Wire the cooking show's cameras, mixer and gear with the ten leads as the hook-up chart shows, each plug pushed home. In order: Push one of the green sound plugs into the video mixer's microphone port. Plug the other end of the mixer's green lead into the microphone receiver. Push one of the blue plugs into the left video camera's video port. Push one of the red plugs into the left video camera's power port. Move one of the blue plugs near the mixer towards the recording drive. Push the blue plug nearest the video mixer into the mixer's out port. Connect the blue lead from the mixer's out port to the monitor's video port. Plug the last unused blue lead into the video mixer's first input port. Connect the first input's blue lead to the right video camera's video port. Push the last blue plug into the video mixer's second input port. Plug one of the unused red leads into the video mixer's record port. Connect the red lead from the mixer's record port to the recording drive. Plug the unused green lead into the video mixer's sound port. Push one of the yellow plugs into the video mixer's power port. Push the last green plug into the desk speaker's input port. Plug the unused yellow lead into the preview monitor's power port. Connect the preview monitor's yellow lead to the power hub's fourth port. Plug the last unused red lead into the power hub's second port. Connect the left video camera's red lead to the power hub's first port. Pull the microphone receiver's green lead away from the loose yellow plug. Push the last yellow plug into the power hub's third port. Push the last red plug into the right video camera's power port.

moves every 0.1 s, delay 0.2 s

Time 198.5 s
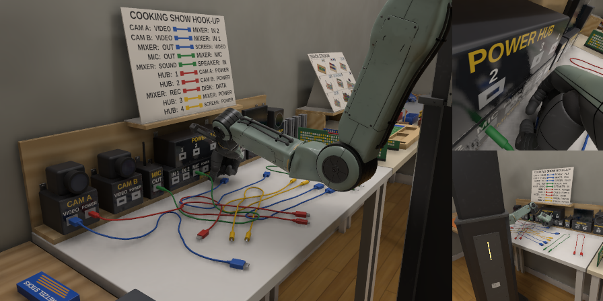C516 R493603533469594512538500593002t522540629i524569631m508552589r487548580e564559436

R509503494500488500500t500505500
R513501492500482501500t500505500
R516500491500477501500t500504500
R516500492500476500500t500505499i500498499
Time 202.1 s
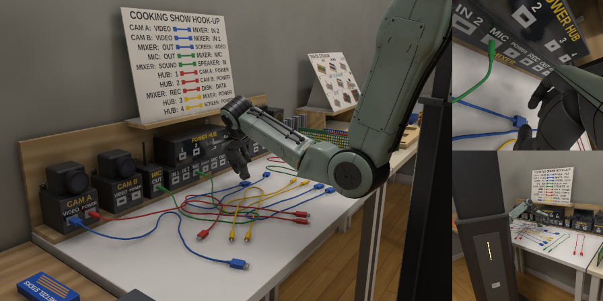C516 R513596523534593513469499595018t522531629i523582631m508552590r487549579e569561431

R500507498511485483500t500501500
R499506499508489488500
R499504500505494494500
hold
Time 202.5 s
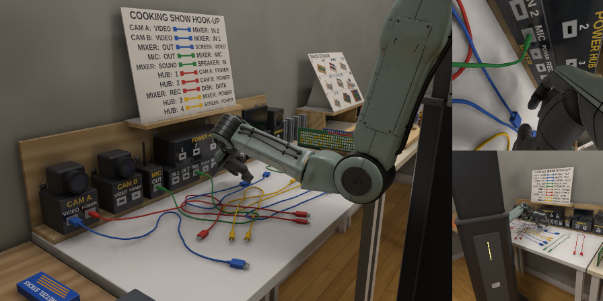C516 R514597523554574539445497583016t522532629i523581631m508552590r487549579e571562427

hold
hold
R504503503
R507505506500501500500
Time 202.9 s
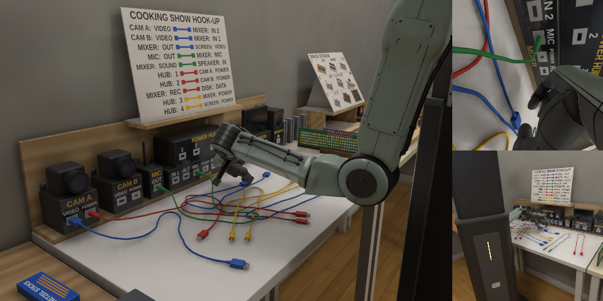C516 R514598524556569545440497580016t522532629i523581631m508552590r487549579e572562426

R508508508
R506510509500501500500
R500508510
R494504511
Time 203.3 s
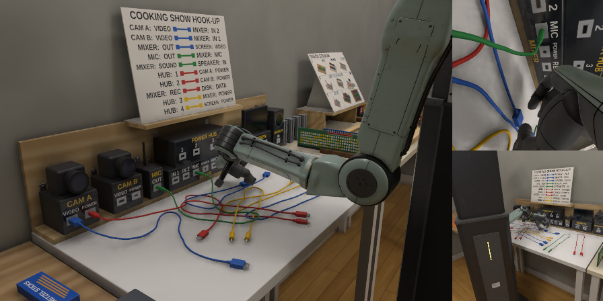C516 R516600526557569544441497581016t522532629i523581631m508552590r487549579e573562426

R492501511
R492500509
R494501502500498501500
R496501495500496501500
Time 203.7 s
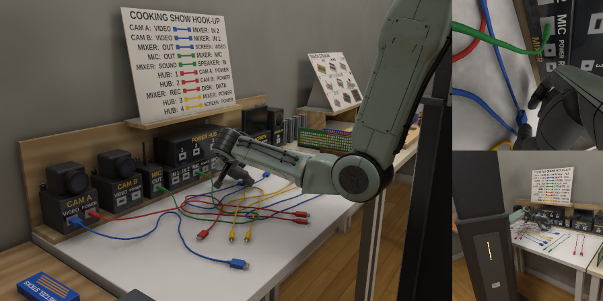C516 R515603531557569544441497581016t522532629i523581631m508552590r487549579e570561429

R498502493500496500500
R498502495
R499502498500499500500
hold
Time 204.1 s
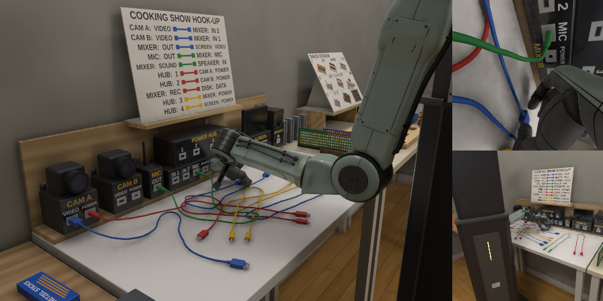C516 R513603530555570546438497578016t522532629i523581631m508552590r487549579e570561428

hold
hold
R499500498t500503500i500496500
R498501497t500504500i500495500
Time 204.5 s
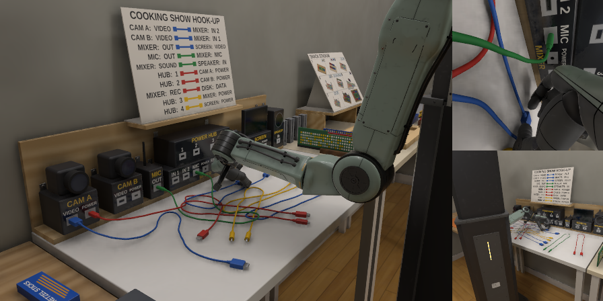C516 R512604530554570547437497578016t522532629i523581631m508552590r487549579e570562428

R499501498t500504500i500494500
R500500499t500503500i501494500
Ri501494500
Rt500502500i501494500
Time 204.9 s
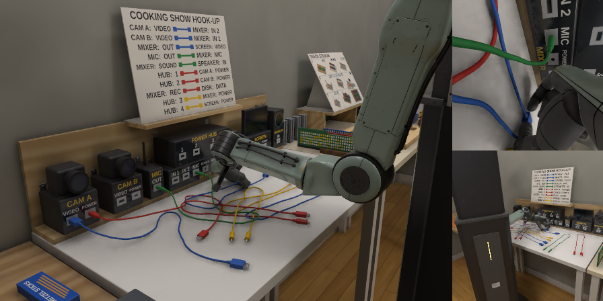C516 R512604529554570547437497578010t522535629i523577631m508552590r487549579e570562428

R500496500t500502498i500496498m500500499
R500492500t501511494i502488493m500500497r500500497
R500488500t503520489i504481487m500500496
R500486500t503522488i505480486m500500496r500500496
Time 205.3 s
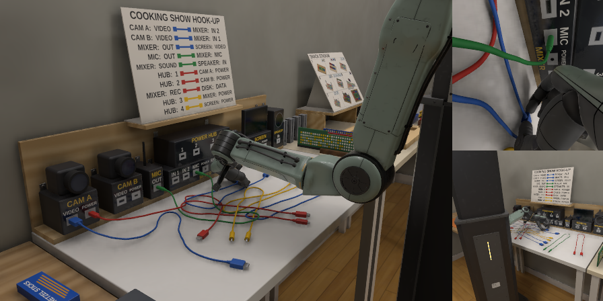C516 R512603529554570547437497578007t522536629i524572632m508552590r487549579e570562428

R500491500t503524488i505477486m500500496r500500497
Rm500500496r500500497
Rm500500496r500500497
Ri505477485m500500496r500501497
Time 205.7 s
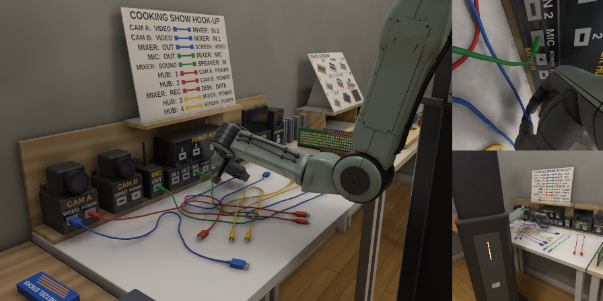C516 R512598529554570547437497578005t523538628i524571631m508552585r487549575e570562428

R500499500
R500495500500499500500m500500496r500501497
R500492500500498500500
R501490501500494500500m500501497r500501497
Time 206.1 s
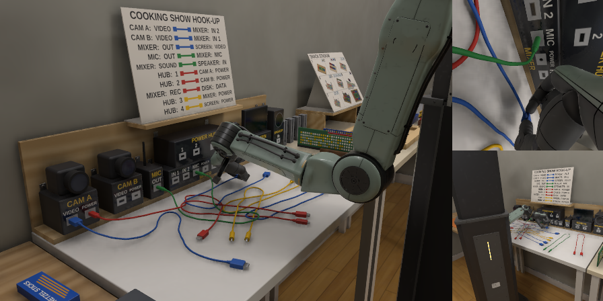C516 R512598529554570547437497578005t523538628i524571631m508553580r487550572e570562428

R502490502501489500500
R503493503501485500500
R503496503500483499500r500501499
R503498504500482499500
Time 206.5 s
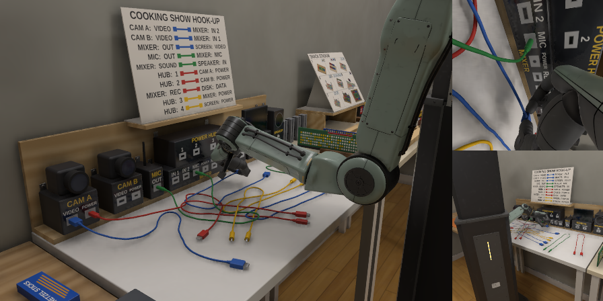C516 R512594529550569552430496571006t523538628i524571631m508553576r487551568e573562426

R502500504501481500500
R502499503501481500500
R503498503501482500500
R504499504501482500500
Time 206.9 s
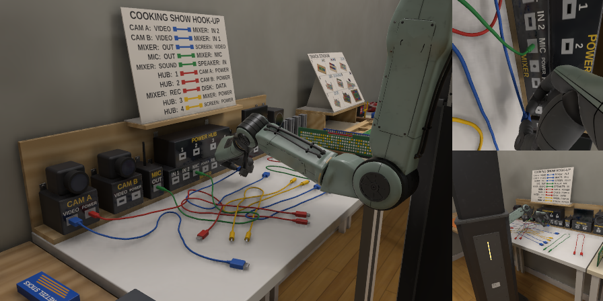C516 R512593531534569564413497549006t523538628i524571631m508554576r487552567e580563422

R503499504500482500500
R502498504500482500500
R503499504501482500500
R503500504501482500500
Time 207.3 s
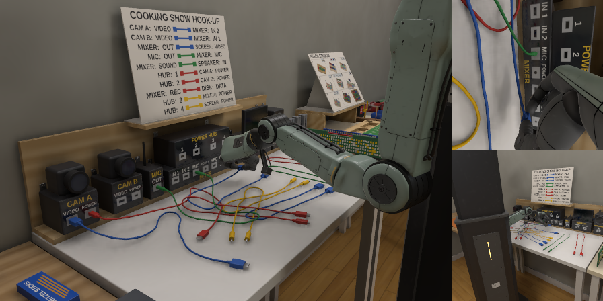C516 R513593533515568572403497523006t523538628i524571631m508554576r487552567e583563419

R503499504500482500500
R502499504500482500500
R502500504500481500500
R502501504500481500500
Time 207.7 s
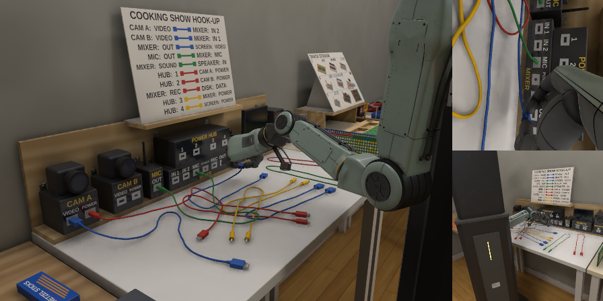C516 R513592535495567574400497495006t523538628i524571631m508554576r487552567e583563421

R502501504500481501500
R503500504500481500500
R503500504500482500500
R502500504500482500500
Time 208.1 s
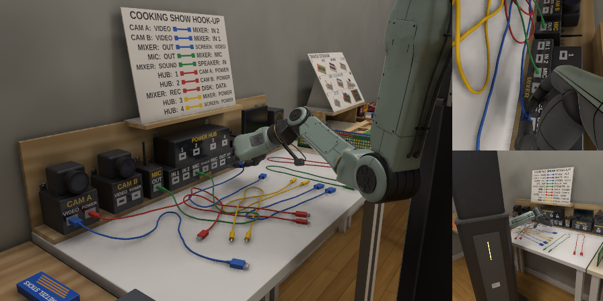C516 R513592536473566570406496467006t523538628i524571631m508554576r487552567e582563428

R502501504500481500500
R503501505500481500500
R502501505500482500500
R498502506499485499500
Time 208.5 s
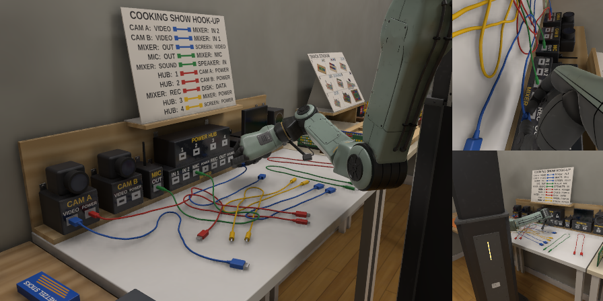C516 R513592537453564561419497442006t523538628i524571631m508554576r487552567e581560440

R494503508499488499500
R490504509499492499500
R489504510
R491502508
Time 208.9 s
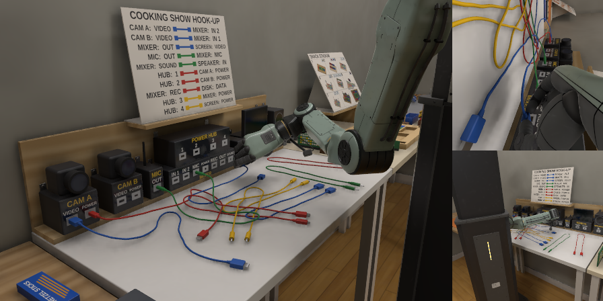C516 R512592540440564549435496424006t523538629i524571631m508554576r487552567e579556453

R494500504500500500500
hold
hold
R497501502500500499500
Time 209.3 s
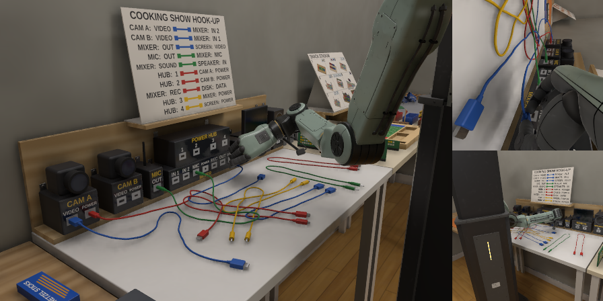C516 R508594543439565546437496423006t523538629i524571631m508554576r487552567e577554459

R494501505500500498500
R492500507499500497500
R491500507499500497500
R493500505
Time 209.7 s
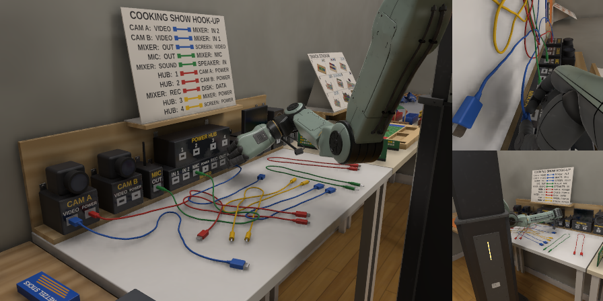C516 R506594544440565546437497422006t523538629i524571631m508554576r487552567e576553460

R495499504
R496499503
R497500502
R498500502
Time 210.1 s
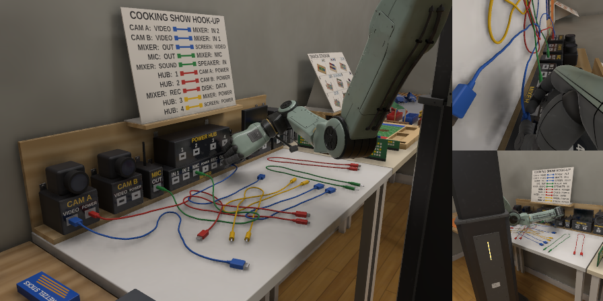C516 R503594547442567546437498423006t523538629i524571631m508554576r487552567e574551463

Rt503523488i505477484m500501500
hold
hold
hold
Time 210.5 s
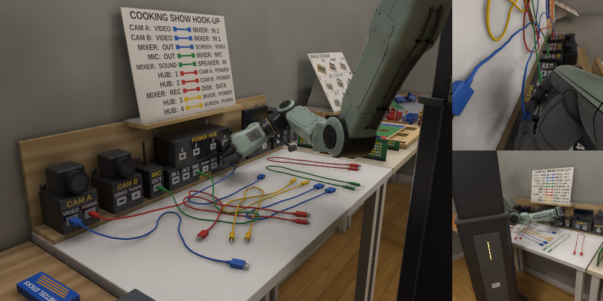C516 R503594547442567546437498422005t523538628i524571631m508554576r487552567e574551464

hold
R498500502
R497500503
R496500505
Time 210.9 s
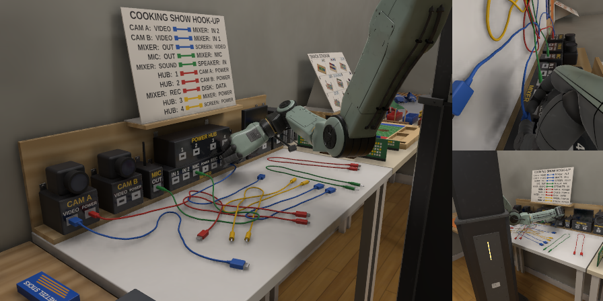C516 R503594547442567546437498422006t524538628i524571631m508554576r487552567e573551464

R495500506
R494499507
R493499507
R494500507
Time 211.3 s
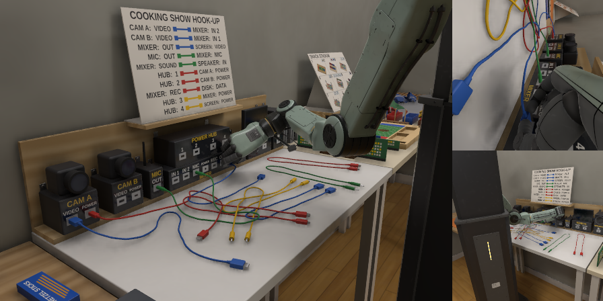C516 R502594547442568545437498422006t525538628i524571631m508554576r487552567e573550465

hold
hold
hold
hold
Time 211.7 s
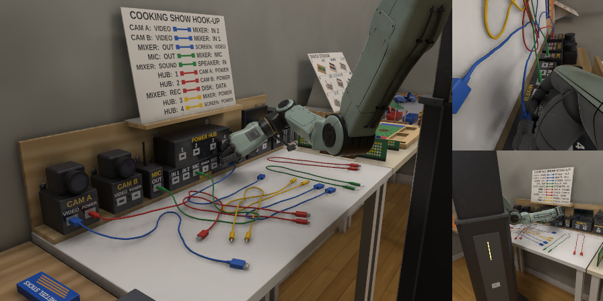C516 R502594548442568545437498422006t525538628i524571630m508554576r487552567e573550465

hold
R495500507502501499500
R495501507504501499500
R495501507505500499500
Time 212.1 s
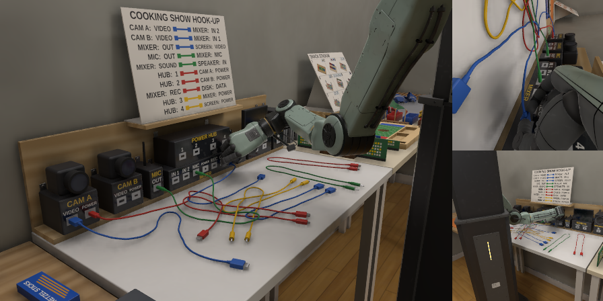C516 R502594548442568546437499422006t525538628i524571630m508554576r487552567e573550465

R495501507505500498500
R495501507504500499500
R494501508
hold
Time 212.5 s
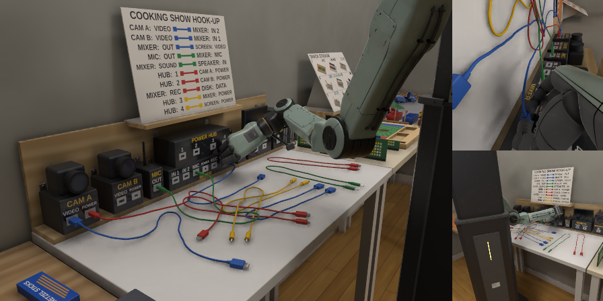C516 R501594548444566550437505422006t526537628i524571630m508554576r487552567e573551463

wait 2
Rt499513494i502488494
R497501505t500500499i500499500
R498501503t500499500i500501500
R499500502
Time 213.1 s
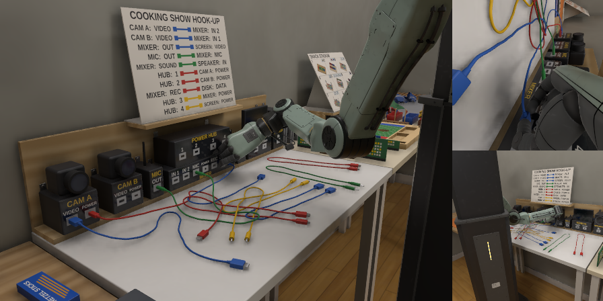C516 R501594549444565550437506422006t526537628i524571630m508554576r487552567e572551463

R500500500t500498501
R501499499i500501500
R502495498t499494500i499505500m500500501r500500501
R505491496t498493500i499509500m500499506r500498506
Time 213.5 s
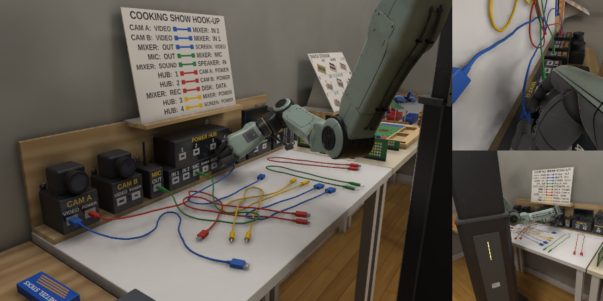C516 R500594549444565551437506423009t526536628i524573630m508554576r487552567e573551463

R509488493t497496500i499507500m500500507r500497508
R512486491t498501500m500500507r500497508
R511488491t498503500m500500506r500499506
R508492493m500499505r500500504
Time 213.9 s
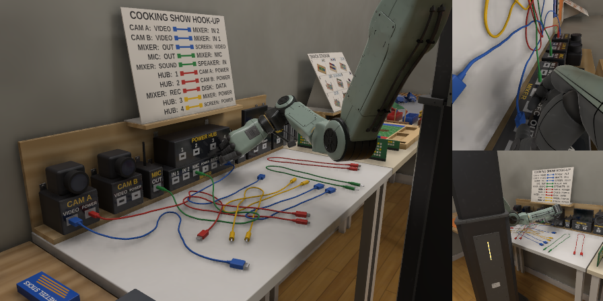C516 R503590547444565551437506423019t524529628i523580630m508554581r487549573e574552461

R504497497m500499505
R501500499m500499503
Rr500500501
hold
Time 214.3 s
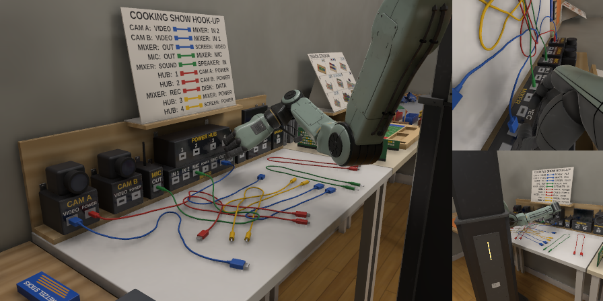C516 R506586544444565551437506423016t523532628i523581630m508553588r487548579e575554458

hold
R500500500e500497500
Re500493499
R500501500e500488499
Re500486498
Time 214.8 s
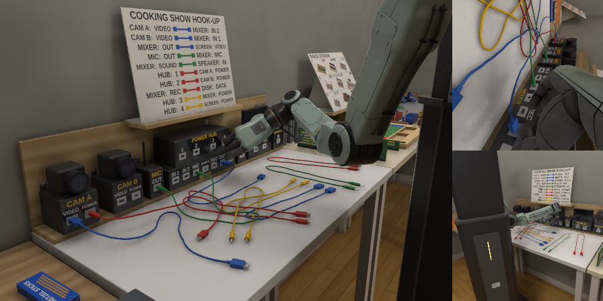C516 R506586544444565551437506423016t523532628i523581630m508552589r487548580e575553458

Re500485498
R500499500e500486499
Re500488499
hold
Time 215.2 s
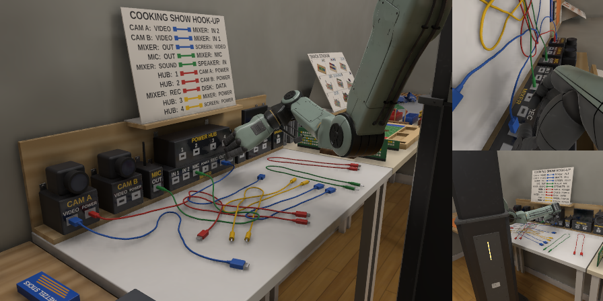C516 R506587544444565551437506423016t523532628i523581630m508552589r487548580e576547458

hold
hold
hold
hold
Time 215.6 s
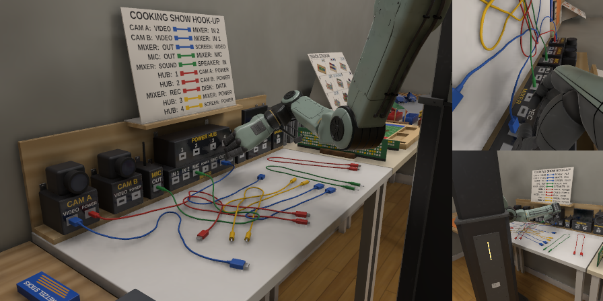C516 R506587544444565551437506423016t523532628i523581630m508552589r487548580e576544457

R501499499499505498500
R502500499498511497500
R503500499496519497500
R503500498495526496500
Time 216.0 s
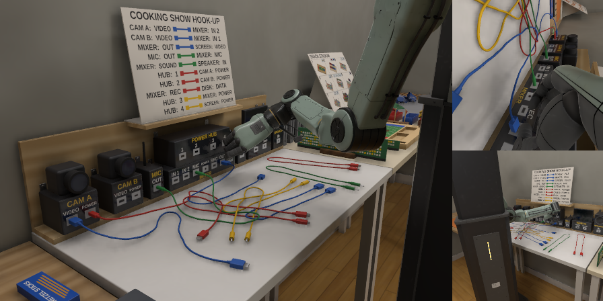C516 R507587544448567553433506426016t523532628i523581630m508552589r487548580e576545456

R503500498494529495500
R504500499493530496500i500499500
R504501499493529497500
R504501499493528498500
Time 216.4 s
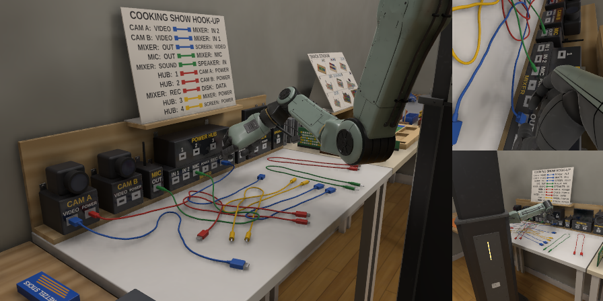C516 R510587544476575562410506457016t522532628i523581630m508552589r487548580e576549446

R504500499493528499500
R504500499493528499500
R504501499493527500500
R504500499493527501500
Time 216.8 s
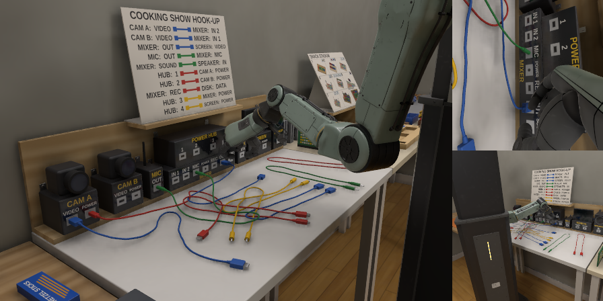C516 R513588544505582557400506499015t522532628i523580630m508552589r487548580e575551439

R505501499493528502500
R505501499493529503500
R505500499493529503500
R505500499493530504500
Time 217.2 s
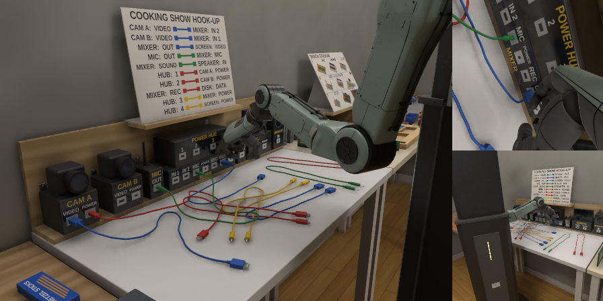C516 R516589543524588540409506540015t522532628i523580630m508552589r487548580e573551438

R505501499493531505500
R505501498494532506500
R506501498495532507500
R506501498496532508500
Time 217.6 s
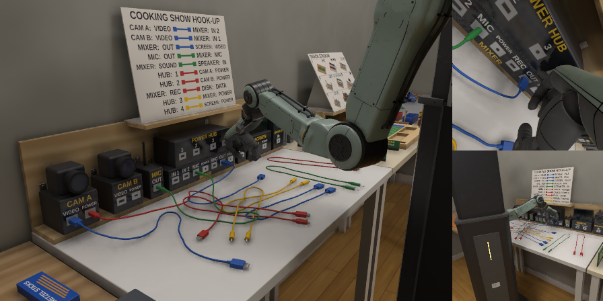C516 R519589541531594517437507577015t522532628i523580630m508552589r487548580e570550440

R506501498496532508500
R506501498497532509500
R505500498499532509500
R505501498500532508500
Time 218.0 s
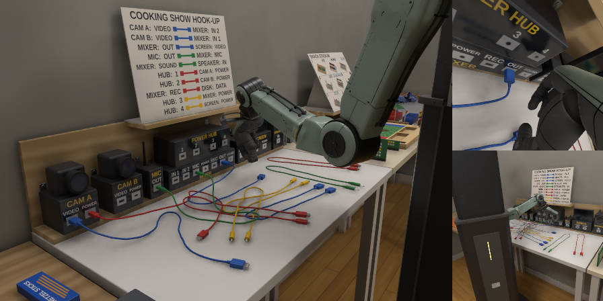C516 R521590540522598497481507598015t522532628i523580630m508552589r487548580e567548443

R505501497501532508500
R506501497502532508500
R506501497503532508500
R505501497504532508500
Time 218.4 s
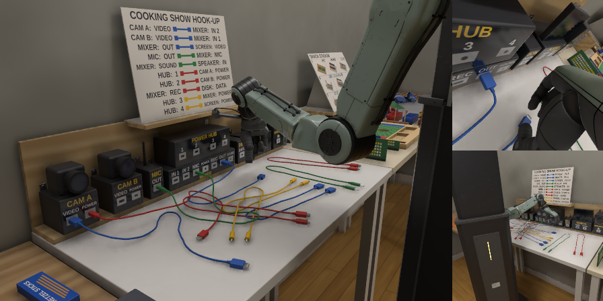C516 R523590538505600491529507595015t522532628i523580630m508552589r487548580e565548444

R504501497505532507500
R504501498506532506500
R504501498506533506500
R504501497507533505500
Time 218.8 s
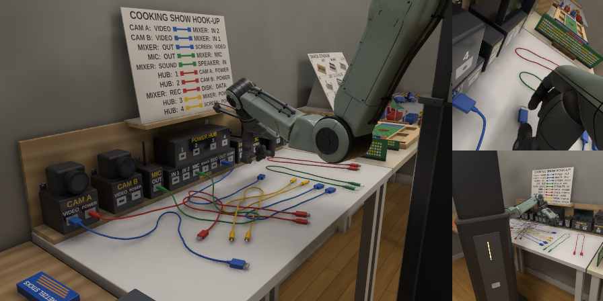C516 R524591537490599500571507570015t522532628i523580630m508552589r487548580e563547445

R504501497508532504500
R504501498508532503500
R504501498508532501500
R503502498508531500500
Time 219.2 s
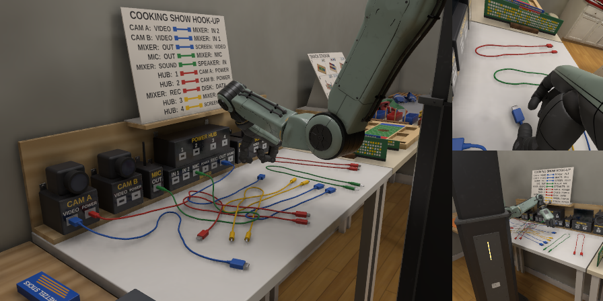C516 R526591537487597519596508528015t522532628i523580630m508552589r487548580e560546447

R503503498508531500500
R503507498507526499500
R502513499505519499500
R501515499503511500500
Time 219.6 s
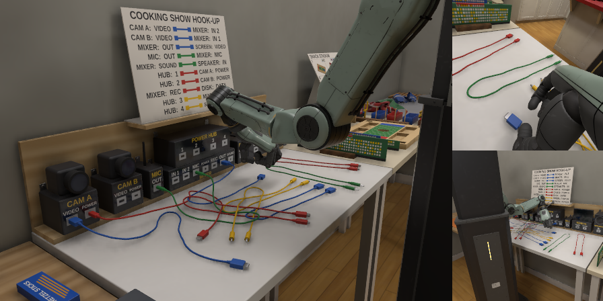C516 R528592537499594535598508482015t522532628i523580630m508552589r487548580e554542452

R500513500501504500500
R501509500
R501503500499500500500
hold
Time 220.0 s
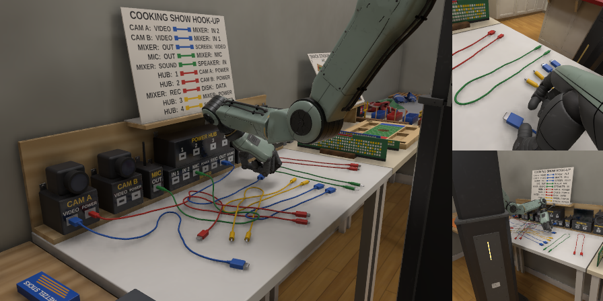C516 R529599537505592538594508468015t522532628i523580630m508552589r487548580e551539456

hold
R500501500
R500504501
R499508503
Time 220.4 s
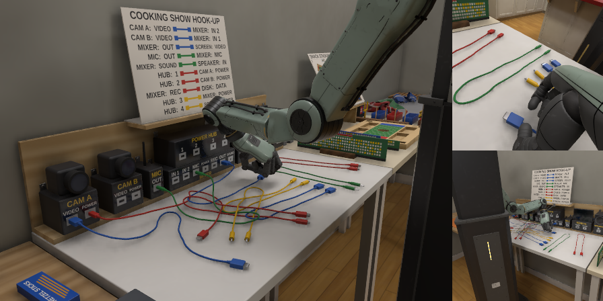C516 R529599537505593538594507468015t522532628i523580630m508552589r487548580e551539456

R499512505
R500513504
R500510502
R500506500
